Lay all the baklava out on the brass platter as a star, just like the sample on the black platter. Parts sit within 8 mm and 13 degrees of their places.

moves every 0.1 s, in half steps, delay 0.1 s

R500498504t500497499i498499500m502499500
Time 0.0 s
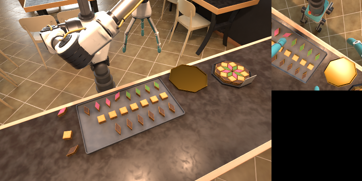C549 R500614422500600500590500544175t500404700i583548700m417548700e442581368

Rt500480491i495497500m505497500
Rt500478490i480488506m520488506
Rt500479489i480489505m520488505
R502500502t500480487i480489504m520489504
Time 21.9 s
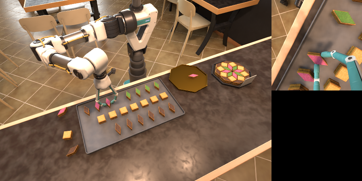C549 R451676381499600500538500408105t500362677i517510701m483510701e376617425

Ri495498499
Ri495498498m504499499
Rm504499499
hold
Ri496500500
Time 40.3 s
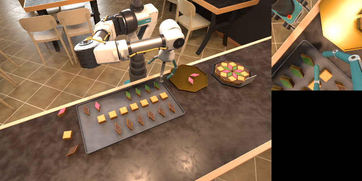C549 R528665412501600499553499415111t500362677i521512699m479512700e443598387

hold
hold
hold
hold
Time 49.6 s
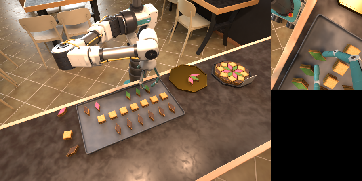C549 R507669404500600501537500407111t500362677i521512699m479512699e419603392

R502528502498498502500
R502536502
R500532502
R500520502
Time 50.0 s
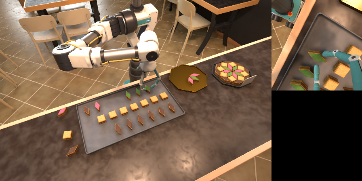C549 R507673404499600500538500407111t500362677i521512699m479512699e420605392

hold
hold
hold
hold
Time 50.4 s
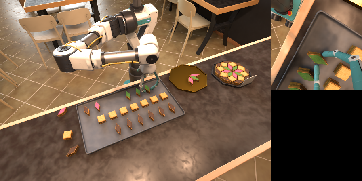C549 R507675404499600500538500408111t500362677i521512699m479512699e420606392

Ri498499501m502499501
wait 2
Ri498499501m502499501
hold
Ri498499501m502499501
Ri497498500m503498500
Ri496498500m504498500
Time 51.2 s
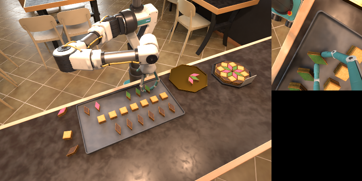C549 R507675404500600500538500408106t500362677i518510701m482510701e420606392

Ri496498499m504498499
Ri496498499m505498499
Ri495498499
Rm505499499
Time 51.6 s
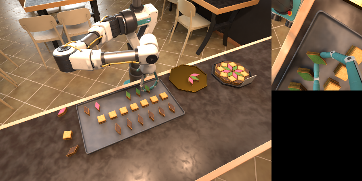C549 R507675404500600500538500408102t500362677i516508701m485508701e420606392

hold
hold
R502474502
R506450504500502500500
R523434508500510500500
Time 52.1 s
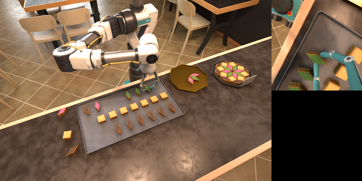C549 R507674404499600500538500408102t500362677i515508701m485508701e420606392

R545434516500524500500e547462492
R580448525500542500500e580454485
R612460532500556500500
R639476540500570500500
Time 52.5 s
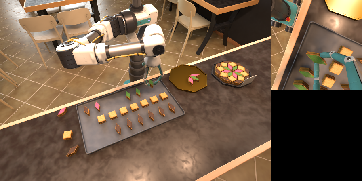C549 R514665406500600500525500403101t500362677i515508701m485508701e426600390

R657486545500580500500
R667494548500586500500
R668498550498588498500e668468510
R660506550498584498500
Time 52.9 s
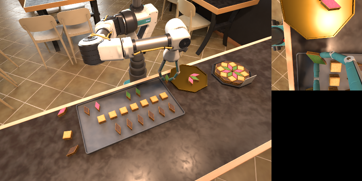C549 R538662412499600501483500402101t500362677i515508701m485508701e451594388

R647516545498576498500
R621528536498564498500
R592534526498548498500
R557526517498530498500
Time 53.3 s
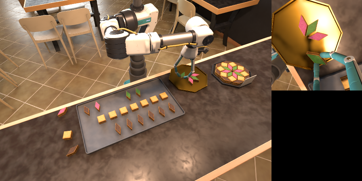C549 R561665418499600500445500416101t500362677i515508701m485508701e476591391

hold
hold
R502500504500502498500
hold
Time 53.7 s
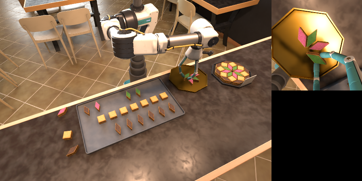C549 R566668419499600500437499422101t500362677i515508701m485508701e482592392

hold
hold
R502512502500502498500
R502526502500504498500
R500534502
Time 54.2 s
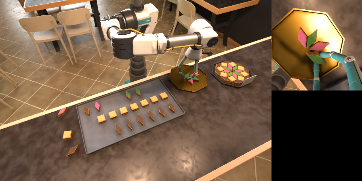C549 R567669420500600500437500423101t500362677i515508701m485508701e482592392

R500530502
R500522502498502500500
R502516502
R502510504
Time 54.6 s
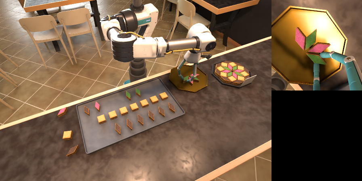C549 R566674419501600500435500424101t500362677i515508701m485508701e482595391

hold
hold
hold
Ri503502500m498501500
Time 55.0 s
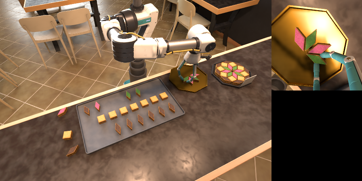C549 R567675420501600500435500424101t500362677i515508701m485508701e482595391

Ri502501500
hold
Ri502501500m498501500
Ri502501499m498501499
Ri502502499m498502499
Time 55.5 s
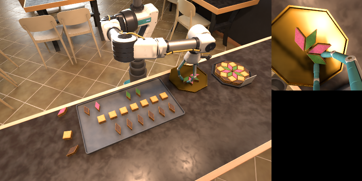C549 R567675420501600500435500424106t500362677i518509701m483509701e482596391

hold
Ri502502499m498502499
hold
Rm498501500
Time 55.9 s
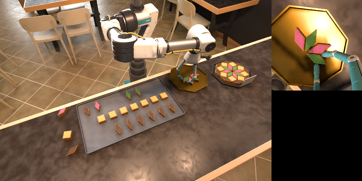C549 R567675420501600500435500424109t500362677i520511700m481511700e482595391

hold
Rm499501500
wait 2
R500474502
R498452500500502500500e492472505
R480436494500510500500e472466502
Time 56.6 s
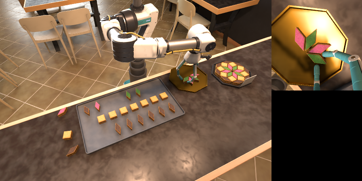C549 R566674419501600500435500424111t500362677i521512700m479512700e482595391

R455438486500520500500e450468496
R420448473500536502500e413476487
R389462462500550502500e385478484
R364476452500562502500e355484484
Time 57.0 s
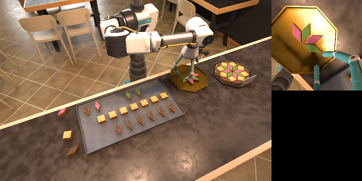C549 R559664417501600500427500432111t500362677i521512700m479512700e476590391

R344486447500572500500
R334494444500576500500
R330496441502578502500
R328498441502578502500e315518524
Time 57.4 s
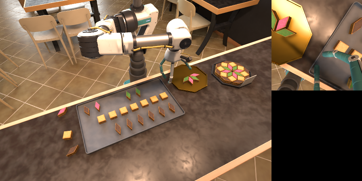C549 R535662408501600499407501464111t500362677i521512700m479512700e451588389

R328498443502578502500
R328498443500578502500
R330498443500578502500
R330498441500578504500e337544570
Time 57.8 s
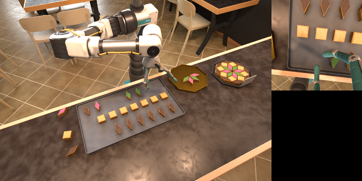C549 R507662399501600500400501507111t500362677i521512700m479512700e421591395

R330498441500578504500e347550579
R328496441500578504500e358556586
R328498441500578502500e372562591
R328498441500580502500
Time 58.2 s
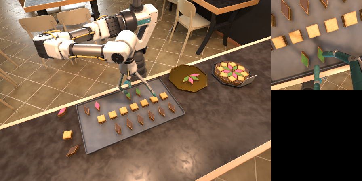C549 R480662389500600500412501548111t500362677i521512700m479512700e396599407

R330500443500578502500
R340508446500574502500
R354518449500568502500
R379530460500556502500
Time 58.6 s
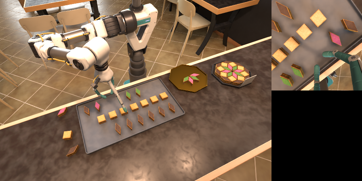C549 R453663380501600500439500579111t500362677i521512700m479512700e379609421

R408536470500542502500
R443528483500526504500
R473516492
hold
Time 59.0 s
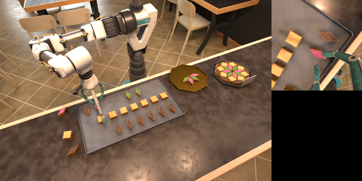C549 R439668375500600501459500591111t500362677i521512700m479512700e373616430

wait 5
R502496502
hold
hold
R502512502498502498500
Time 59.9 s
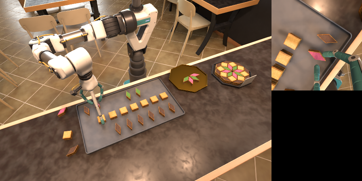C549 R438669374499600500460499592111t500362677i521512700m479512700e373617430

R502528502498504498500
R502536504
R502532504
R502520504
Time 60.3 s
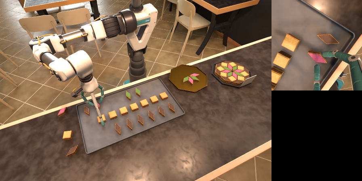C549 R438673374500600500461500592111t500362677i521512700m479512700e372618431

hold
hold
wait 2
Ri498499501m502499501
hold
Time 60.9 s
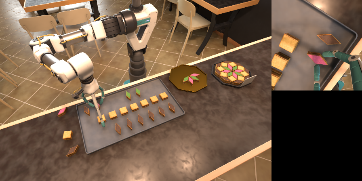C549 R438675375500600500462500592111t500362677i521512700m479512700e372618432

R502496502m502499501
Ri498499501m502499501
Rm502499501
Ri497499500m503498500
Ri497498500m503498500
Ri497498500m504498500
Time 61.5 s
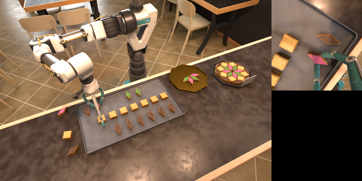C549 R438675374500600500462500592105t500362677i517510701m483510701e372618432

Ri497498500m504498500
Ri495498499m505497499
hold
hold
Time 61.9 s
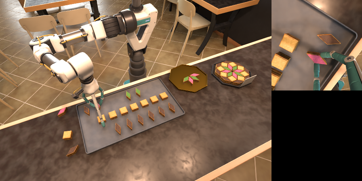C549 R438675374500600500462500592102t500362677i516508702m485508702e372618432

R500474502m504499499
R504450504
R521434512500494500500m505500499
R546434522500486500500
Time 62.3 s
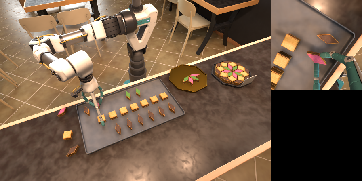C549 R438671374500600500462500592102t500362677i515508702m485507702e372618431

R579448535500476500500
R608460547500468500500
R635476560500462500500
R653486567500456500500
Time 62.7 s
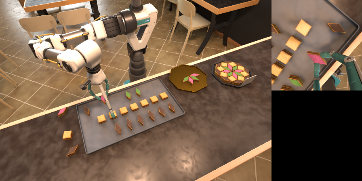C549 R450663379500600500450501587102t500362677i515508702m486508702e376613425

R664494572502452500500e585430421
R668496575502450500500e597424418
R668498575500450500500e611424419
R668498577500450498500e625438420
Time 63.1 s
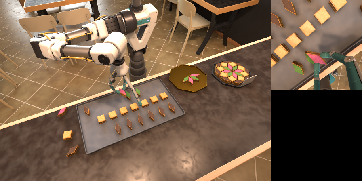C549 R476662390499600500430500571102t500362677i515508702m486508702e389603412

R668498577500450498500e639442425
R668498575502452498500e650452431
R668496575502452498500e660458439
R668498575500452498500e667464450
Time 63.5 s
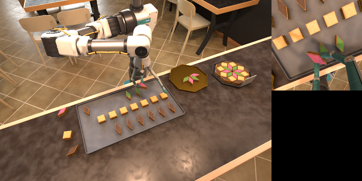C549 R502662401499600500413499550102t500362677i515508702m486508702e412592399

R668498575500450498500e674468463
R668498577500450498500e675478473
R668498577500450498500e678486485
R666500574500450498500e675494497
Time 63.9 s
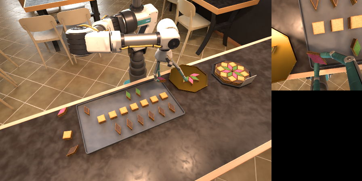C549 R529662411499600500403499524102t500362677i515508702m486508702e440586391

R658506572500454498500e666498508
R643516566500458498500
R618526554500466498500
R591530542500472498500
